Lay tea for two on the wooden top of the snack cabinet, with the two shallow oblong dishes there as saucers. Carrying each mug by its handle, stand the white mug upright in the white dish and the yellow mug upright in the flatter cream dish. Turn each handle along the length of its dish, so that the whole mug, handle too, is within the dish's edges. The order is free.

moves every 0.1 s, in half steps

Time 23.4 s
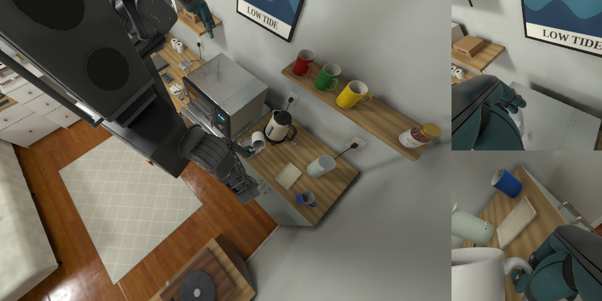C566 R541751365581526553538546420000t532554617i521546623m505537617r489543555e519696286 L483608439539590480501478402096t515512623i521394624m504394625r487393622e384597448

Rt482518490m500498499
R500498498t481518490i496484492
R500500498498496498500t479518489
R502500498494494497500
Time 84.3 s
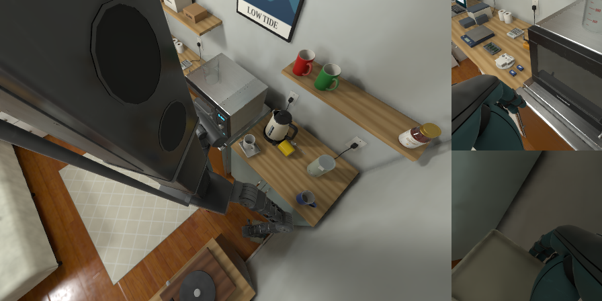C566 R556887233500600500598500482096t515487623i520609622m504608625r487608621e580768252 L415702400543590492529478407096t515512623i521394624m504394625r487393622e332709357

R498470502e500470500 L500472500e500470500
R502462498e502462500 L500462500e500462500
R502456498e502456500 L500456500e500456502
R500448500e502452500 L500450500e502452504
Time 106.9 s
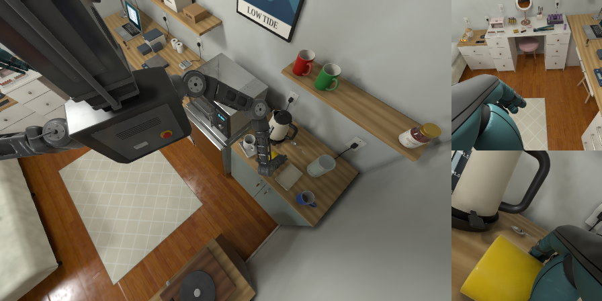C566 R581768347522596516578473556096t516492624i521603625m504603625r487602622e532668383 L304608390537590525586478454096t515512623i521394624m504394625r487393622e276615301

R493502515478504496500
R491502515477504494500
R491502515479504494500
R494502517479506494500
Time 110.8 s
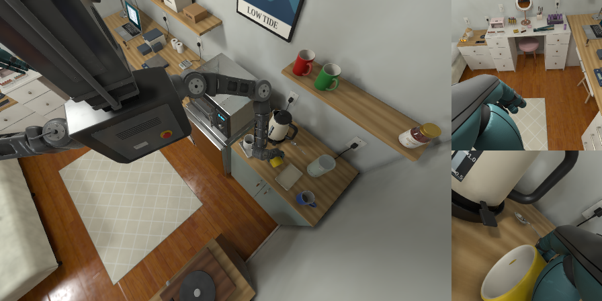C566 R577766353522597488588486545070t515505625i521590626m504590625r487589622e536656401 L304608390537590525586478454096t515512623i521394624m504394625r487393622e276615301

R496480498527526511500
R496484498527526511500
R496488496527526509500
R496488496527524509500
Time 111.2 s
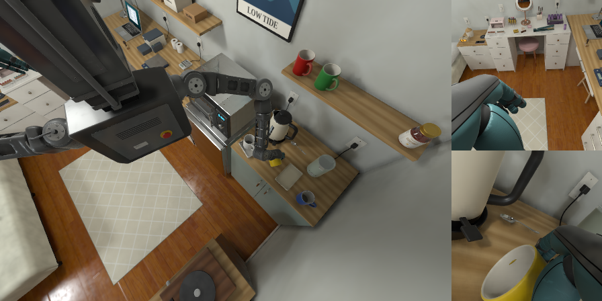C566 R576763353514599503596486525070t515505625i521590626m504590625r487589622e537654400 L304608390537590525586478454096t515512623i521394624m504394625r487393622e276615301

R495488494529524507500
R493490495529526505500
R493492495528526503500
R494492497528526503500
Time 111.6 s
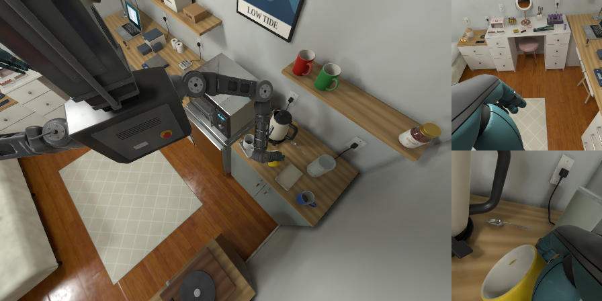C566 R575762353511598519599487507070t515505625i521590626m504590625r487589622e537655398 L304608390537590525586478454096t515512623i521394624m504394625r487393622e276615301

R495492494528524501500
R493492495530526501500
R491494493530526499500
R491496495530526497500
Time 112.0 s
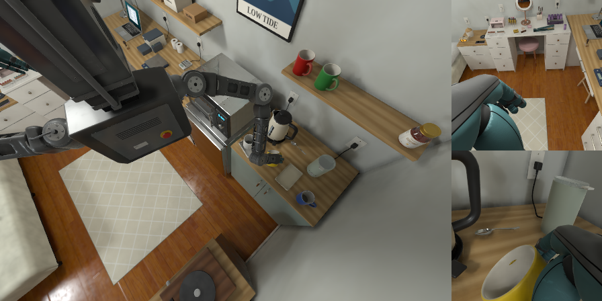C566 R573760353516591538598489485070t515505625i521590626m504590625r487589622e537657395 L304608390537590525586478454096t515512623i521394624m504394625r487393622e276615301

R491498495528524497500
R491498495528524495500
R492498497529526493500
R489502495529526493500
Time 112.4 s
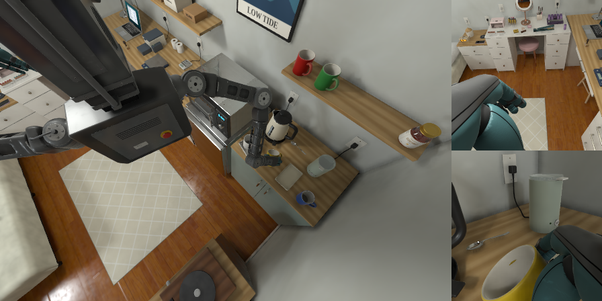C566 R572760352527581552594491466070t514505625i521590626m504590625r487589622e536660392 L305608390537590525586478454096t515512623i521394624m504394625r487393622e276615301

R489502495527526491500
R489502495527526489500
R487504495527526489500e489524489
R487506495527524487500
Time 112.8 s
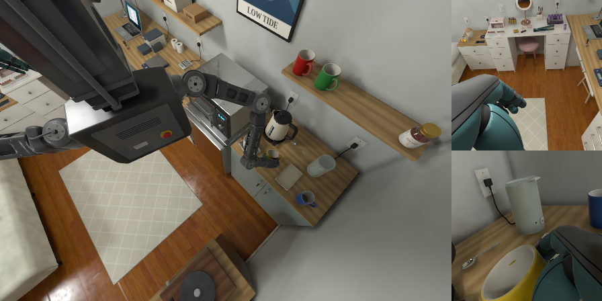C566 R570760352542568560585493448070t514505625i521590626m504590625r487590622e534664388 L304608390537590525586478454096t515512623i521394624m504394625r487393622e276615301

R488506497525524488500
R488506497525526486500
R488508499525526484500
R488510497525526484500
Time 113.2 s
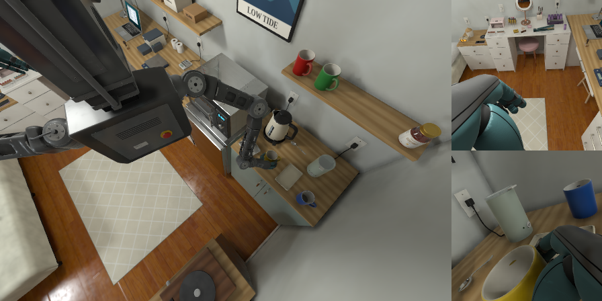C566 R568761352559552562574496433070t514504625i521590626m504590625r487590622e532669386 L304608390537590525586478454096t515512623i521394624m504394625r487393622e276615301

R488510497524526482500
R488508499522526482500
R484508502515530486500
R484504504507534493500
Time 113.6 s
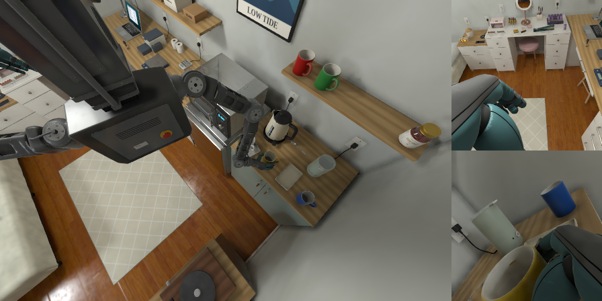C566 R566763351575535556560499420070t514504625i521590626m504590625r487590622e529673383 L304608390537590525586478454096t515512623i521394624m504394625r487393622e276615301

R486504505504536498500
R486504505500534500500
R488504505500530500500
R492500505500524500500
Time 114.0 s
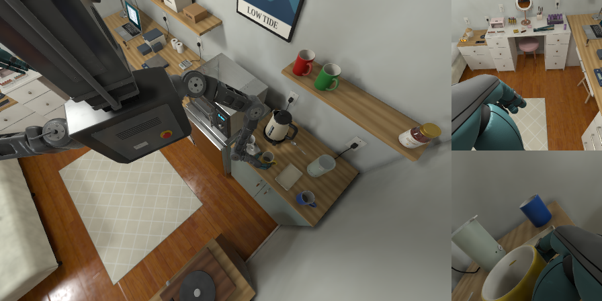C566 R564764351587533538540499408070t513504625i521590626m504590625r487590622e530671387 L304608390537590525586478454096t515512623i521394624m504394625r487393622e276615301

R494500503500516500500t503528498i499485500m500492500r501496500
R496498500500512500500
hold
hold
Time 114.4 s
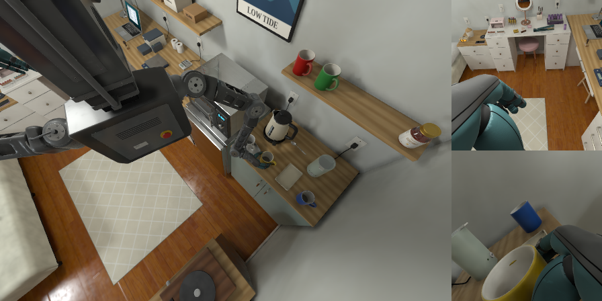C566 R563764351590533529531500405071t514504625i520590626m504590625r487590622e531670388 L304608390537590525586478454096t515512623i521394624m504394625r487393622e276615301

R500500500
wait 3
R500500500
R500502500
hold
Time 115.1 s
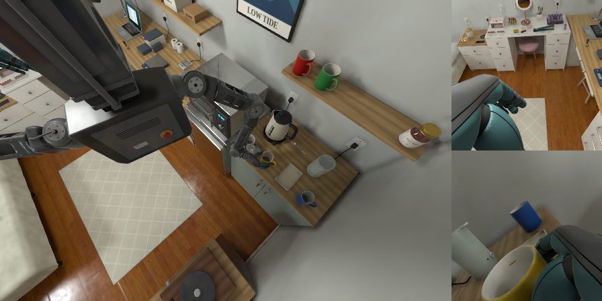C566 R563764351590533530531500405071t514504625i520590626m504590625r487590622e531671388 L304608390537590525586478454096t515512623i521394624m504394625r487393622e276615301

R500502500
R500502500
hold
R500502498
hold
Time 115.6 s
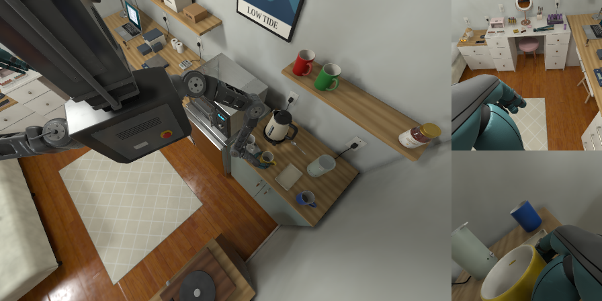C566 R563764351590533530532499405071t516504625i521590626m504590625r488589622e530671388 L305608390537590525586478454096t515512623i521394624m504394625r487393622e276615301

hold
hold
R500500500
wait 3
Rt500517499i500491500m500495499r500498500
Rt500503500i500498500m500499500r500499500
Rt500498500i500502500m500502500r500502500
Rt500497500i500504500m500504500r500504500
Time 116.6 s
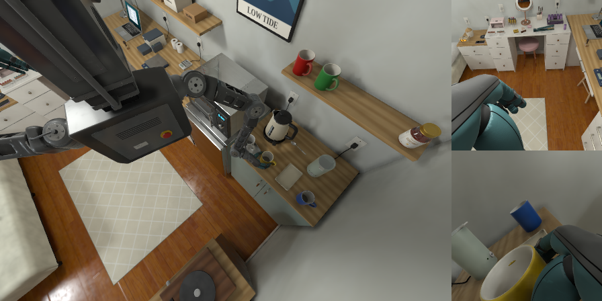C566 R563764351590533530531499405074t515502624i521591626m504591625r488590622e530671388 L305608390537590525586478454096t515512623i521394624m504394625r487393622e276615301

Rt500493500i500508500m500509500r500510500
Rt500491500i500508500m500509500r500510500
hold
Rt500498500i500502500
